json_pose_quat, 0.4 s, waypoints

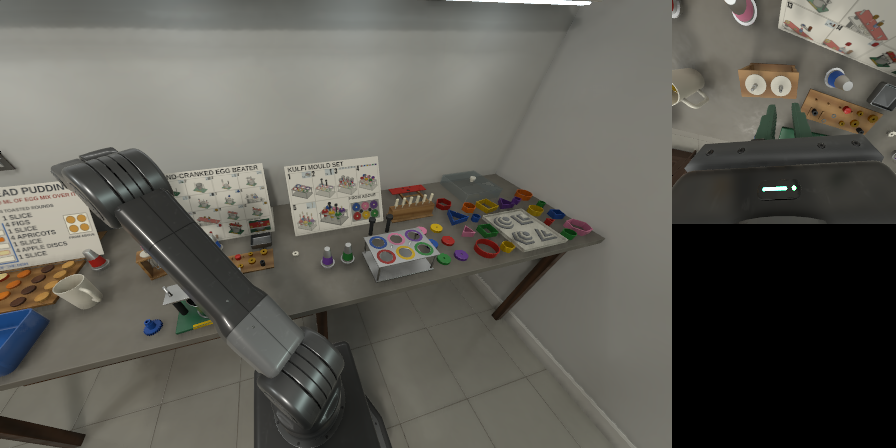R 609 413 197, -1 0 -100, 40 -92 0, 22. Base. Camera -85 -20 685, 74 -21 -65, -27 -96 0
{"arm": {"position": [0.609, 0.413, 0.197], "rotation": [0.001, 0.979, 0.204, -0.004], "gripper": 0.022}, "base": [0.000, 0.000, 0.000]}

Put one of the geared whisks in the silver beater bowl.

{"arm": {"position": [0.618, 0.421, 0.182], "rotation": [-0.002, 0.985, 0.175, -0.002]}}
